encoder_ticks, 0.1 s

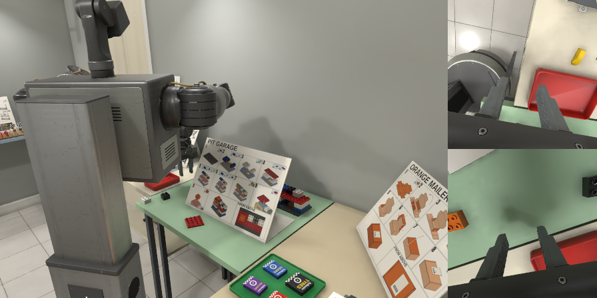R joints 86 -1 -110 73 -70 1 116, 540 -28 81, 1 0 -100, -75 66 0, 42. L joints 98 23 -126 105 -57 0 44, 493 202 108, 0 0 -100, 83 -56 0, 41. Torso joints 782. Base. Camera -718 -524 652, 92 23 -33, 23 -97 -4
3021,2040,796,2875,1256,2062,3365,42,3168,2314,615,3239,1403,2045,2554,41,782,0,0,2048

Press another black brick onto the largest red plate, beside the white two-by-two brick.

3009,2020,801,2986,1250,2016,3500,42,3171,2314,616,3241,1401,2048,2556,41,779,0,0,2048
